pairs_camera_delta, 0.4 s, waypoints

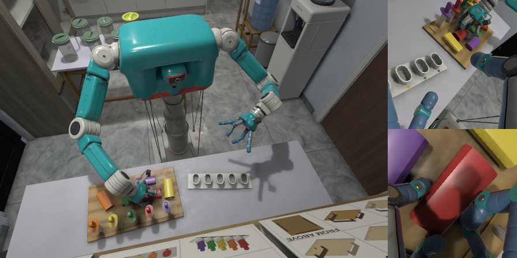R -203 303 914, 33 51 79, 11 81 -57, 40, tips 0 -38 124, 19 0 91, 0 15 125, -19 0 91. L 155 36 848, -74 68 4, -47 -47 -75, 54, tips 0 34 123, 95 0 110, 0 -33 123, -95 0 110. Base. Camera 1732, 0 -57 -82

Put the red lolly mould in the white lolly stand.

R: position x=+1 y=-3 z=-5 grip=-15 thumb thumb_x=+0 thumb_y=+3 thumb_z=-2 index index_x=+0 index_y=+0 index_z=+0 middle middle_x=+0 middle_y=-4 middle_z=-1 ring ring_x=+0 ring_y=+0 ring_z=+0 | L: position x=+0 y=+0 z=+0 grip=+1 thumb thumb_x=+0 thumb_y=+0 thumb_z=+0 index index_x=+2 index_y=+0 index_z=-2 middle middle_x=+0 middle_y=-1 middle_z=+0 ring ring_x=-2 ring_y=+0 ring_z=-2
